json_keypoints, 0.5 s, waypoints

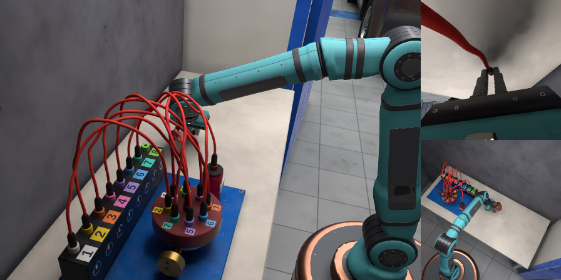R 707 -191 36, -9 -55 -83, 99 -16 0, 14. Base. Camera 600 834 704, 4 -83 -56, -99 -10 7
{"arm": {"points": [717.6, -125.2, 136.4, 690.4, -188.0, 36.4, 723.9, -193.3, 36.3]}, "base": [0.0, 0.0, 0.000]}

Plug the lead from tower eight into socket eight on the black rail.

{"arm": {"points": [747.7, -86.3, 224.1, 738.1, -82.8, 104.1, 758.1, -83.2, 104.1]}, "base": [-0.1, -0.1, 0.000]}
